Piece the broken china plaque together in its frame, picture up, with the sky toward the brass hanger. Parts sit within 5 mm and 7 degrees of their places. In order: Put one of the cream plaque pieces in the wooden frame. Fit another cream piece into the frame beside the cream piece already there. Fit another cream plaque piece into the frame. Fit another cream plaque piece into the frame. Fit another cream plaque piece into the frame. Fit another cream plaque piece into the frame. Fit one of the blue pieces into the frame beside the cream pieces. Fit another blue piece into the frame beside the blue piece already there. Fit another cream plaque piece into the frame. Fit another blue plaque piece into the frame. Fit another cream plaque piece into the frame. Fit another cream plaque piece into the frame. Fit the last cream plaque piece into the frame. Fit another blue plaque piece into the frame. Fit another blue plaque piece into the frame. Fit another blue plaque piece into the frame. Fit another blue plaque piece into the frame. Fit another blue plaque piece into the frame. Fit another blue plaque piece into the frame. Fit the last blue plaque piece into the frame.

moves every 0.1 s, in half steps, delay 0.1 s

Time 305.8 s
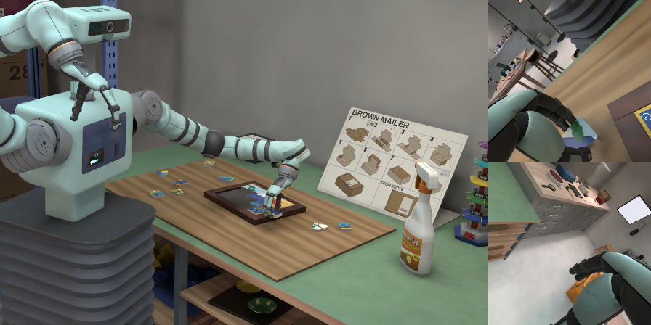C519 R437583556500600500590500456081t513490603i518589604m503590605e350569580 L535700736500600500562500579031t513482604i518438605m504439605e484658776

L485494544500538500500
L485494542500538500500
L485496542502538500500e507470514
L485496542502538500500e506464518
L483496541500538500500e504462519
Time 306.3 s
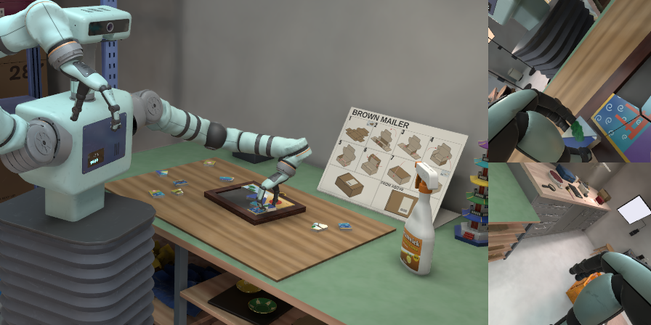C519 R437583556500600500590500456081t513490603i518589604m503590605e350570580 L531700748500600500586500551031t513482604i518438605m504439605e485650780

L483496541500538498500e502462519
L485496542502536498500e501464516
L485496542503536497500e496468518
L483496541501538496500e492468521
L483496541501538496500e487472522
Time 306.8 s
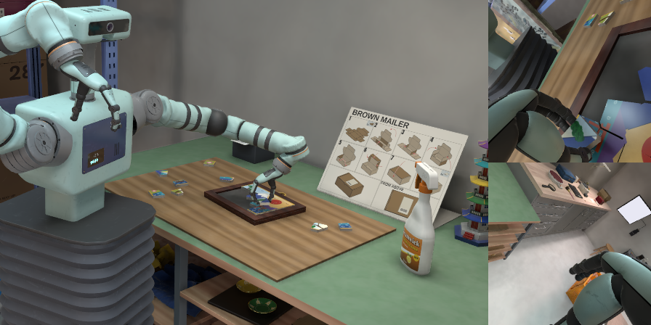C519 R437583556500600500590500456081t513490603i518589604m503590605e350569580 L528700759502600501598498521031t513482604i518438605m504439605e485642784

L483496541501536494500
L483496541500536492500
L485496542500538492500
L483498541499538494500
L483498541499536494500
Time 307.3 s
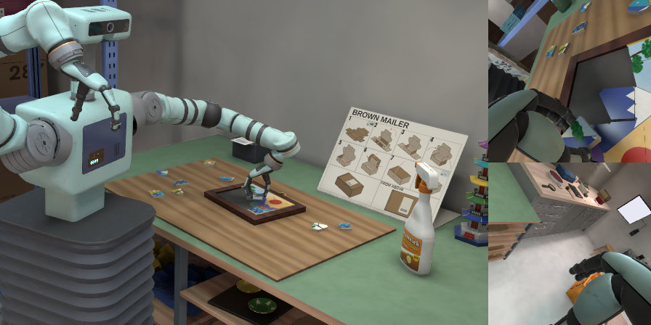C519 R437583556500600500590500456081t513490603i518589604m503590605e351570580 L524700771508600498598491481031t513482604i518438605m504439605e477638792

L485498542499536494500
L485500542497538493500
L483500541497538493500
L483500543499536494500e455518521
L485500544497536495500e455526517
